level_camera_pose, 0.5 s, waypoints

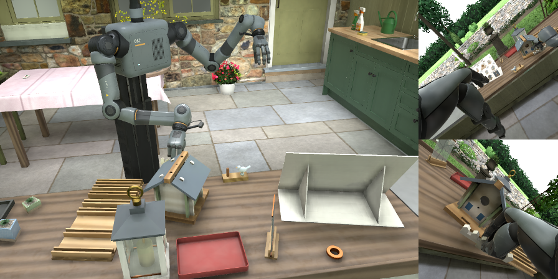R -158 732 1172, -10 97 -23, -18 -25 -95, 4, tips 16 31 123, 24 51 125, 6 52 123, -14 43 56. L 242 435 1652, 3 98 -22, -10 22 97, 96, tips 17 13 122, 29 -106 123, 6 -107 125, -18 -107 121. Base. Camera 1640, -2 47 88, 100 3 0
R460683543490597477482475405004t500500500i500500500m500500500r500500500 L560609663503598478490522597096t500500500i500500500m500500500r500500500 B500500500

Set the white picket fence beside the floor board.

R475687525494583444476444420000t504517494i499489496m500496498r500499500 L560609663505598478489522597096
